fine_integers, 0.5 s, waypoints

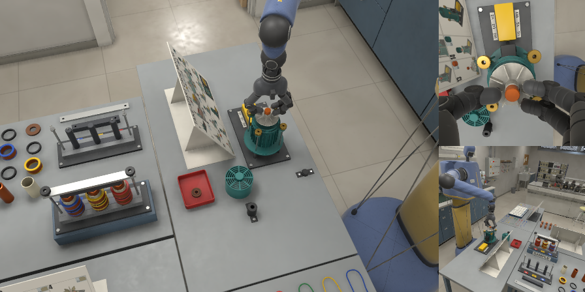R 630 -346 221, -3 0 -100, -99 17 3, 28, tips 0 -26 158, 15 25 160, -15 24 160. Base. Camera 1033 484 1357, -15 -54 -83, -96 27 0
63031,-34589,22061,20161,-23843,-303,2825,0,-2639,15843,1517,2458,16012,-1517,2415,16028,0,0,0

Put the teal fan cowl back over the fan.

63898,-33660,25297,20265,-23751,-324,3811,0,-3132,15849,1517,2959,16012,-1517,2920,16028,3,2,-2
